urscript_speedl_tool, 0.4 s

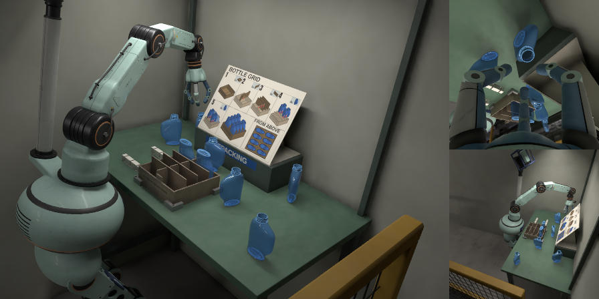R -56 606 1751, 18 98 -11, 84 -21 -50, 48, tips 0 -32 147, 28 16 146, -28 16 146. Base. Camera 805, 4 43 90, 99 -10 0

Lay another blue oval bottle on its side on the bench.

speedl(in_tool([0.035, -0.014, 0.048, 0.00, 0.00, 0.00]), a=5)
rq_move(168)
set_thumb([0.000, 0.000, 0.000])
set_index([0.000, 0.000, 0.000])
set_middle([0.000, 0.000, 0.000])
set_base([0.000, 0.000, 0.000])
